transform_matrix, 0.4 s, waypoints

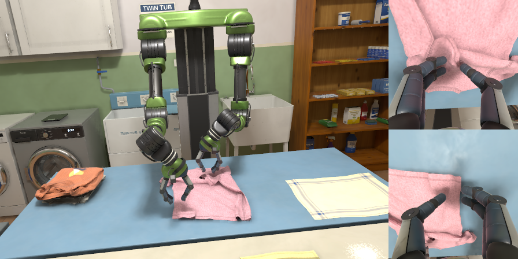R 669 -157 925, 0 0 -100, 1 -100 0, 28, tips 0 -22 144, 12 23 146, -12 23 146. L 444 -14 917, 1 -10 -100, 0 -100 10, 25, tips 0 21 146, 12 -20 147, -12 -21 147. Base. Camera 1541 -138 1458, -95 6 -31, 8 99 -6
right matrix: 1.000 0.005 0.003 0.669 0.005 -1.000 -0.001 -0.157 0.003 0.001 -1.000 0.925; gripper: 0.028; thumb: 0.000 -0.022 0.144; index: 0.012 0.023 0.146; middle: -0.012 0.023 0.146
left matrix: 1.000 0.004 0.007 0.444 0.004 -0.995 -0.097 -0.014 0.007 0.097 -0.995 0.917; gripper: 0.025; thumb: 0.000 0.021 0.146; index: 0.012 -0.020 0.147; middle: -0.012 -0.021 0.147
base: 0.000 0.000 0.000

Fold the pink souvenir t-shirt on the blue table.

right matrix: 1.000 -0.002 -0.002 0.667 -0.002 -1.000 -0.002 -0.153 -0.002 0.002 -1.000 0.916; gripper: 0.008; thumb: 0.000 -0.007 0.139; index: 0.012 0.010 0.142; middle: -0.012 0.009 0.143
left matrix: 1.000 0.003 -0.001 0.501 0.003 -0.995 -0.096 0.009 -0.001 0.096 -0.995 0.953; gripper: 0.024; index: 0.012 -0.021 0.147
